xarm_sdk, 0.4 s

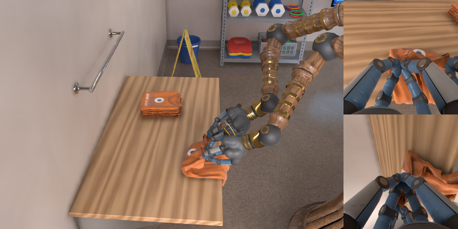R 709 -95 113, 82 3 -57, -39 76 -52, 3, tips 0 -9 181, 10 -1 183, -1 13 181, -7 2 182. L 733 42 112, 78 -25 -57, 23 -74 63, 0, tips 0 12 179, 12 -2 180, 0 -7 180, -13 -1 179. Base. Camera 784 1135 1080, 7 -82 -57, -100 -6 -3
right.set_servo_cartesian([709.4, -94.8, 112.7, -137.2, 39.6, -122.5])
right.set_gripper_position(13)
right.move_thumb(0.0, -9.1, 181.5)
right.move_index(10.5, -0.5, 182.9)
right.move_middle(-0.8, 13.4, 180.6)
right.move_ring(-7.0, 1.7, 182.5)
left.set_servo_cartesian([732.8, 42.5, 112.1, 131.8, -31.5, 47.4])
left.set_gripper_position(0)
left.move_thumb(0.0, 12.3, 179.3)
left.move_index(11.8, -1.5, 179.6)
left.move_middle(-0.5, -7.1, 179.8)
left.move_ring(-12.7, -1.4, 178.6)
base.move(0.0, 0.0, 0.0)

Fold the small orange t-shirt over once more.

right.set_servo_cartesian([686.5, -93.1, 94.1, -127.9, 42.1, -116.4])
right.set_gripper_position(0)
right.move_thumb(0.0, 20.8, 160.9)
right.move_index(-32.3, 0.2, 151.0)
right.move_middle(0.1, -25.7, 151.6)
right.move_ring(35.0, 0.4, 151.9)
left.set_servo_cartesian([713.1, 44.3, 93.3, 124.2, -35.7, 52.7])
left.move_thumb(0.0, -12.8, 162.3)
left.move_index(-24.3, 0.5, 152.5)
left.move_middle(0.4, 28.4, 151.2)
left.move_ring(21.7, 0.1, 153.5)
base.move(-0.2, 0.0, 0.0)
